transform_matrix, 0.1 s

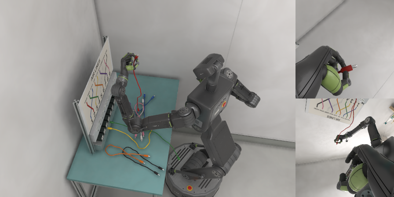R 200 -233 318, 16 11 98, 32 94 -15, 17, tips 17 24 107, 17 69 108, 6 44 74, -10 40 66, -21 39 59. L 395 240 678, -30 -93 19, -90 21 -38, 2, tips 18 -34 107, 19 -56 108, 6 -45 63, -10 -43 56, -22 -42 50. Base. Camera -436 1106 1746, 42 -48 -77, -76 -64 -2
right matrix: 0.936 0.315 0.159 0.200 -0.333 0.937 0.105 -0.233 -0.116 -0.152 0.982 0.318; gripper: 0.017; thumb: 0.017 0.024 0.107; index: 0.017 0.069 0.108; middle: 0.006 0.044 0.074; ring: -0.010 0.040 0.066; little: -0.021 0.039 0.059
left matrix: -0.312 -0.901 -0.301 0.395 0.283 0.214 -0.935 0.240 0.907 -0.377 0.188 0.678; gripper: 0.002; thumb: 0.018 -0.034 0.107; index: 0.019 -0.056 0.108; middle: 0.006 -0.045 0.063; ring: -0.010 -0.043 0.056; little: -0.022 -0.042 0.050
base: 0.000 0.000 0.000

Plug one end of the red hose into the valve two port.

right matrix: 0.936 0.315 0.160 0.200 -0.333 0.937 0.104 -0.233 -0.117 -0.150 0.982 0.318; gripper: 0.018; index: 0.017 0.070 0.108
left matrix: -0.313 -0.901 -0.301 0.395 0.283 0.214 -0.935 0.240 0.907 -0.377 0.188 0.678; gripper: 0.000; thumb: 0.021 -0.055 0.092; index: 0.025 -0.030 0.086; little: -0.021 -0.041 0.051
